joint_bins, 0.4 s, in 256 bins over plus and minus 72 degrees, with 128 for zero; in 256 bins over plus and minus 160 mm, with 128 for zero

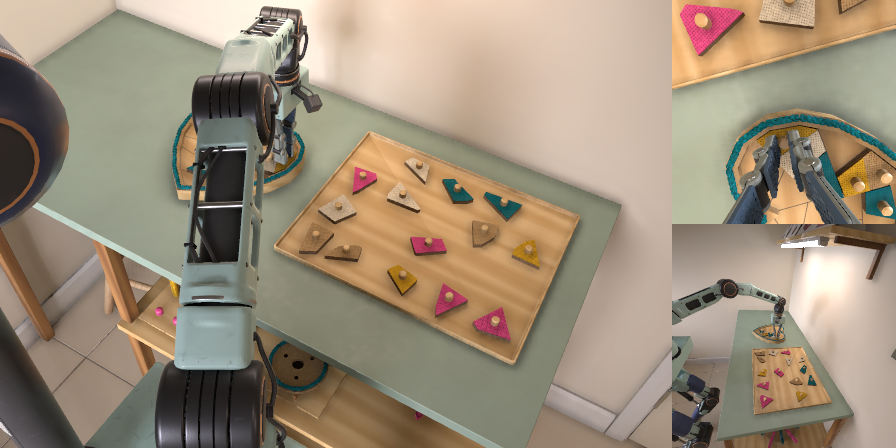R joints -31 63 -10 49 10 69 112, 630 304 53, 0 0 -100, -100 -1 0, 13. Torso joints 323. Base. Camera -196 -251 974, 58 30 -75, 50 -87 4

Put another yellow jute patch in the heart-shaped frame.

128 129 128 127 128 129 128 42 128 128 128 128
